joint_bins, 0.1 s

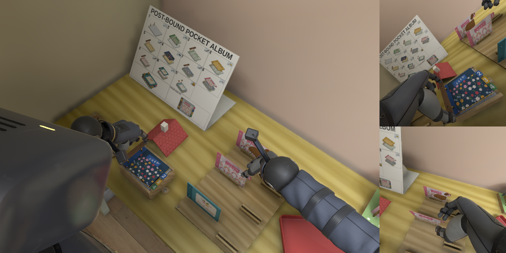R joints 68 53 -90 113 45 -57 102, 516 -148 130, -7 47 -88, 92 -32 -24, 20, tips 15 29 124, 24 64 125, 6 64 125, -10 40 66, -21 39 60. L joints -1 20 -11 127 17 -82 8, 439 188 95, 0 0 -100, -97 26 0, 57, tips 15 2 125, 15 -95 126, 7 -45 63, -10 -43 56, -22 -42 51. Torso joints 767. Base. Camera 61 -177 896, 54 26 -80, 45 -89 2

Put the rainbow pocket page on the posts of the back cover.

120 130 127 128 106 135 133 52 128 128 128 128 128 128 128 128 128 128 128 128 128 128 128 128 128 128 128 128 128 128 112 128 128 128 128 128 128 128 128 128 128 128 128 128 128 128 128 128 128 128
